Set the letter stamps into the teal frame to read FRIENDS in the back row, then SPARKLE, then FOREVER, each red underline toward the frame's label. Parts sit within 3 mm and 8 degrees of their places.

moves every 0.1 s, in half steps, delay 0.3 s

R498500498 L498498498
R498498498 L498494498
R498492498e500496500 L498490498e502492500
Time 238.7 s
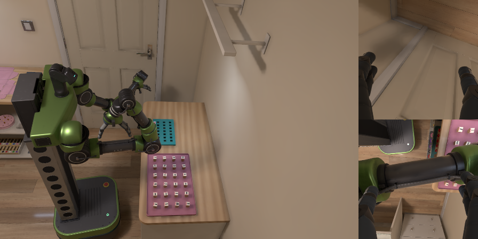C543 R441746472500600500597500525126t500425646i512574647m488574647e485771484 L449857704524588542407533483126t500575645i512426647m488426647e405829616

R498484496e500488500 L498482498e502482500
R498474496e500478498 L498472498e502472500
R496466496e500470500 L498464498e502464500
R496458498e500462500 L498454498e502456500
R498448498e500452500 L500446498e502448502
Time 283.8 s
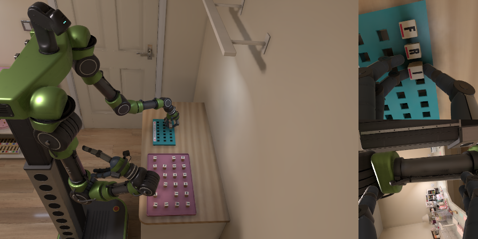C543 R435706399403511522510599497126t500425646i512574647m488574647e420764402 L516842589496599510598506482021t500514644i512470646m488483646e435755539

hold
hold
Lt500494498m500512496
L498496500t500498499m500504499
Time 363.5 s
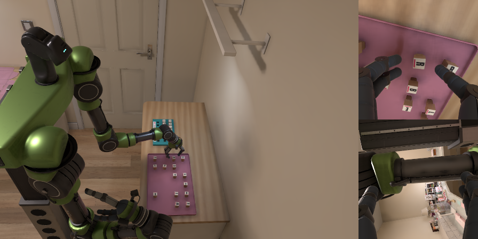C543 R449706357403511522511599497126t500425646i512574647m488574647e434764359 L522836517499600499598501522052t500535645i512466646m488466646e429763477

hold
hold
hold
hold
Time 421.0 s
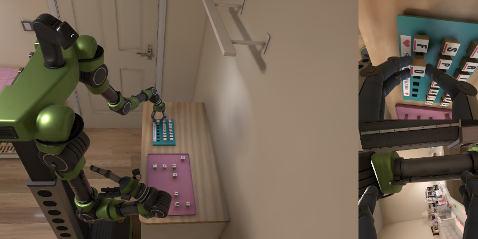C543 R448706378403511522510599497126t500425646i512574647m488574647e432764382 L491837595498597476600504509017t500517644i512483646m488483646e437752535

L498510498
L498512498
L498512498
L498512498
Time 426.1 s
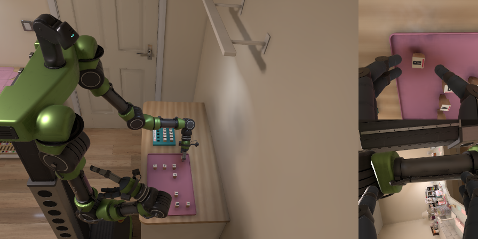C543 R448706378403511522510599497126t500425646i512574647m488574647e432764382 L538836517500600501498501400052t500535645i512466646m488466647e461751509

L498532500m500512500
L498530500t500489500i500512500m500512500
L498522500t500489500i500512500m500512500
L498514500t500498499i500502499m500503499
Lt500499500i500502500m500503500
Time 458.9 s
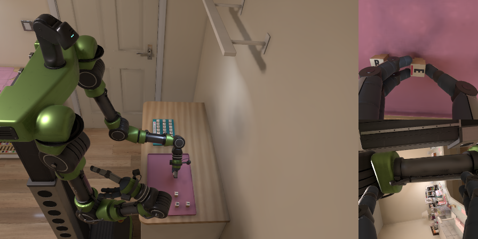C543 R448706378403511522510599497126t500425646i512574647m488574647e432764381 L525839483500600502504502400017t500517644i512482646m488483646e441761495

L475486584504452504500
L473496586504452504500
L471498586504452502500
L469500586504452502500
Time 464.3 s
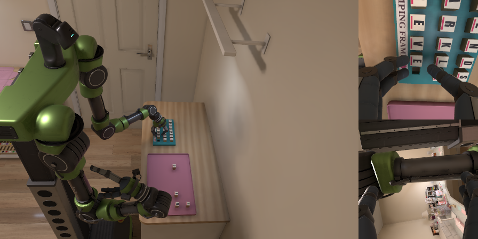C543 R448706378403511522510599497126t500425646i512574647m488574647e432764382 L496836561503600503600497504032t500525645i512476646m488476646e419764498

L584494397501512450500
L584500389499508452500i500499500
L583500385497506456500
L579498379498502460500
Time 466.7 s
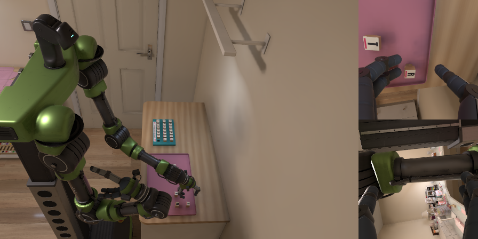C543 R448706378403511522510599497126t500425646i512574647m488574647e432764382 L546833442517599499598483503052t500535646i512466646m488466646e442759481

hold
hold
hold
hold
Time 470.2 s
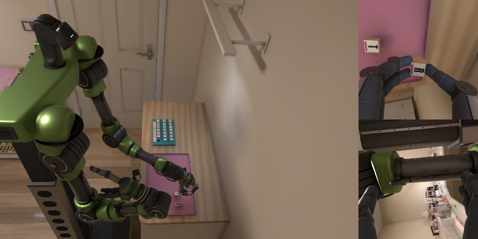C543 R448706378403511522510599497126t500425646i512574647m488574647e432764382 L546829449529596497596471505017t500517644i512483646m488483646e438761483

L468500648506508468500
L458498645507510478500
L452498643507510484500
L446494641507508490500
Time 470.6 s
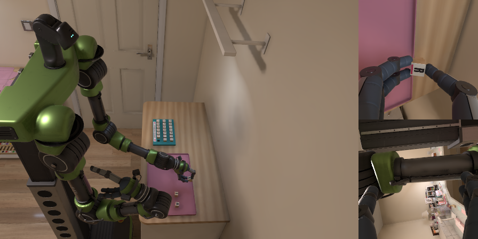C543 R448706378403511522510599497126t500425646i512574647m488574647e432764382 L545828472552585499585448504017t500517644i512483646m488483646e423764491

L442490642508506492500
L436494638508506500500
L432498634506506508500
L425504631505504518500
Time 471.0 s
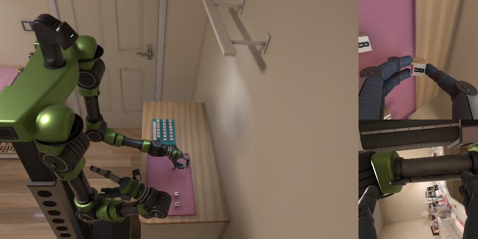C543 R448706378403511522510599497126t500425646i512574647m488574647e432764381 L538828495560580499580440498017t500517644i512483646m488483646e411764494

L421506627503502526500
L415506625504500534500
L411504621504496540500
L409502617503492546500
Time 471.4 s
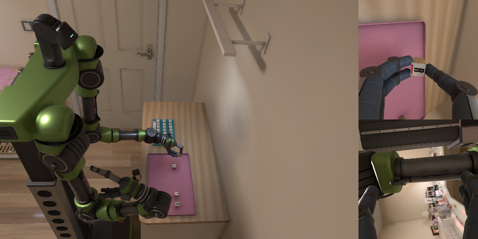C543 R448706378403511522510599497126t500425646i512574647m488574647e432764381 L527827517557582499582443493017t500517644i512483646m488483646e405764490

L408500611503488550500
L412500603501484552500
L417504595501482552500
L427514582497482550500
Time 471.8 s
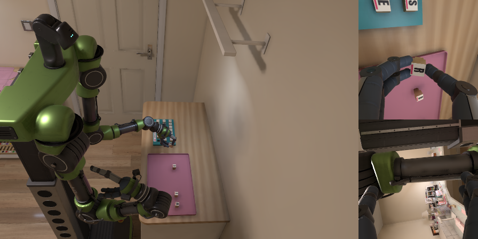C543 R448706378403511522510599497126t500425646i512574647m488574647e432764381 L513829536538593501592462494017t500517644i512483646m488483646e406764488

L438526570495482548500
L457540547494488536500
L474546528495492524500
L489536513
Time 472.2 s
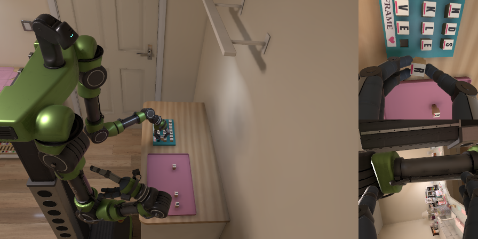C543 R448706378403511522510599497126t500425646i512574647m488574647e432764381 L499830551511599502599489503017t500517644i512483646m488483646e412764491

hold
L498506500500500502500
hold
hold
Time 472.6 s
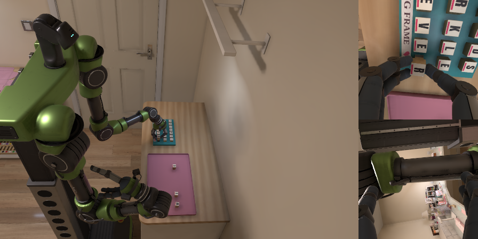C543 R448706378403511522510599497126t500425646i512574647m488574647e432764381 L495837555497600500600503508017t500517644i512483646m488483646e417764496

hold
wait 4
L500500498500498500500
L500504498502496502500t500490497m500510497
L500508498502494502500
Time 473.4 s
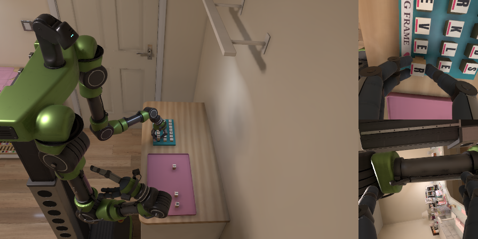C543 R448706378403511522510599497126t500425646i512574647m488574647e432764381 L495838555496600500600504508017t500517644i512483646m488483646e417764496

L500510498
L500512498
L498514498
L498514498
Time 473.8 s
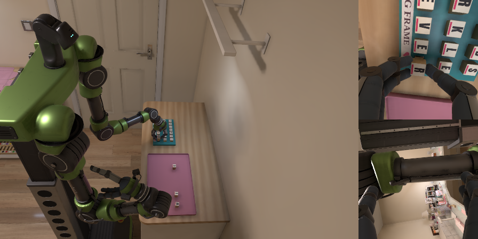C543 R448706378403511522510599497126t500425646i512574647m488574647e432764381 L495838555495600500599505510017t500517645i512483646m488483646e418764496

L498514500
L498514500500500500500
L498514500
L498510500
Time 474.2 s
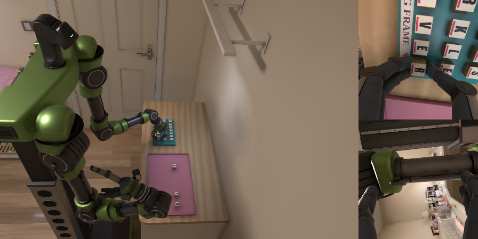C543 R448706378403511522510599497126t500425646i512574647m488574647e432764381 L495841555495600500599505511017t500517645i512483646m488483646e418764496

hold
L498502500
hold
hold
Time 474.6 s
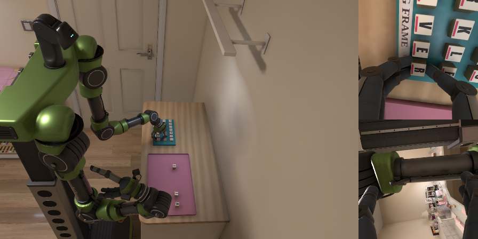C543 R448706378403511522510599497126t500425646i512574647m488574647e432764381 L495843555495600500599505511017t500517645i512483646m488483646e418764497

Lt500494498i500506498m500506498
L498496500t500499500i500501500m500501500
L498494500t500501500i500499500m500499500
L498486498t500502500i500497500m500497500
L498468496t500503500i500496500m500496500
L499448488500502500500t500506500i500494500m500493500
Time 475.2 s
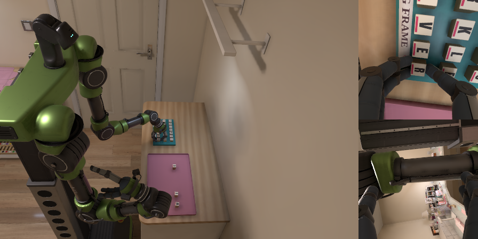C543 R448706378403511522510599497126t500425646i512574647m488574647e432764381 L495843555495600500599505511018t500518645i512483646m488483647e418764497

L505438456500508500500t500515500i500486500m500486500
L511442417500512502500t500522500i500479500m500479500
L516458387500518502500t500527500i500474500m500474500
L516476369500520502500t500522500i500478500m500478500
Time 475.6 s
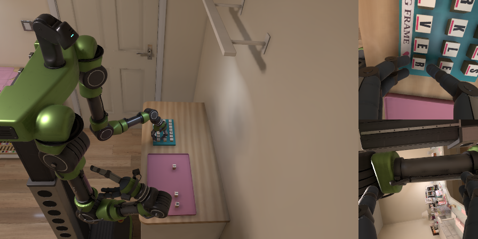C543 R448706378403511522510599497126t500425646i512574647m488574647e432764381 L495838554495600500599505510028t500523645i512478646m488477647e417764496

L514480363498522502500
L512476363498522500500
L508470363498520500500i500497500
L506464363498520500500
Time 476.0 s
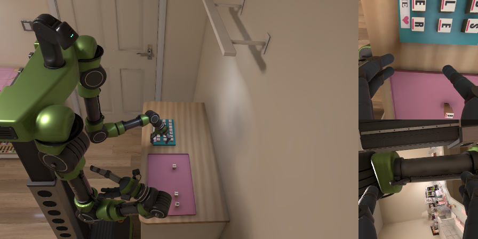C543 R448706378403511522510599497126t500425646i512574647m488574647e432764382 L498831537494600501600506501082t500551646i512452647m488451647e411764491

L504462364498520498500
L500460368498520498500
L500466388498516498500
L497472414498512498500
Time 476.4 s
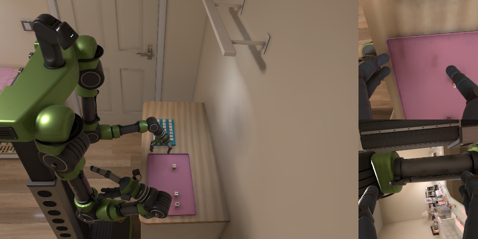C543 R448706378403511522510599497126t500425646i512574647m488574647e432764381 L500826515494600502599506489089t500554645i512447647m488447647e404764490

L497482448
L499490474
hold
hold
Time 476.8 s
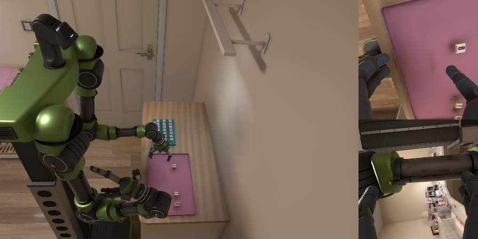C543 R448706378403511522510599497126t500425646i512574647m488574647e432764381 L500821497495600502598505481089t500554645i512447647m488447647e400763492

hold
hold
hold
hold
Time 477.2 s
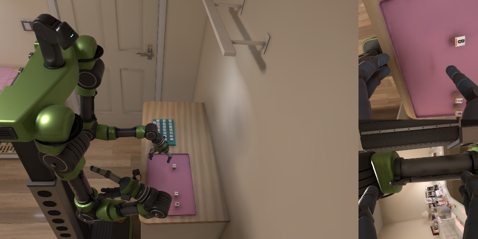C543 R448706378403511522510599497126t500425646i512574647m488574647e432764381 L500821495495600502598505480089t500554645i512447647m488447647e399763493

hold
hold
hold
hold
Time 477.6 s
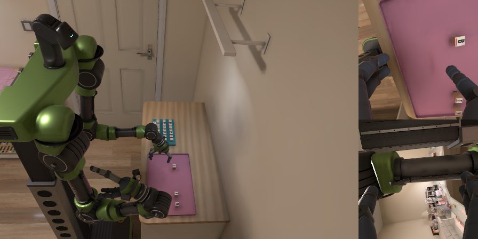C543 R448706378403511522510599497126t500425646i512574647m488574647e432764381 L500821495495600502598505480089t500554645i512447647m488447647e399763493

hold
hold
hold
hold
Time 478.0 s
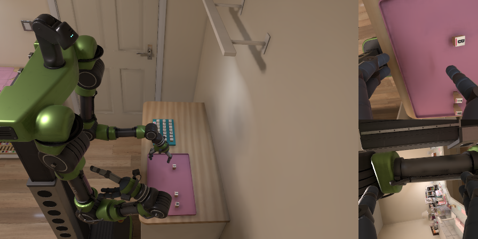C543 R448706378403511522510599497126t500425646i512574647m488574647e432764381 L500821495495600502598505480089t500554645i512447647m488447647e399763493

done
